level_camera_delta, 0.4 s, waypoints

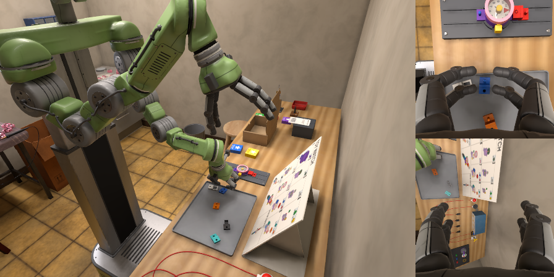R 64 262 498, 42 90 -9, 84 -42 -35, 126, tips 18 -74 147, 18 74 147, -18 74 147, -18 -74 147. L 39 711 764, 19 93 33, 86 0 -51, 26, tips 18 21 131, 18 -21 131, -18 -22 131, -18 21 131. Base. Camera 748, -3 53 85, 100 5 0

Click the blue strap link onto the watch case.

R500500500 L499518499500502500499i500501500m500499500r500500500 B500500500
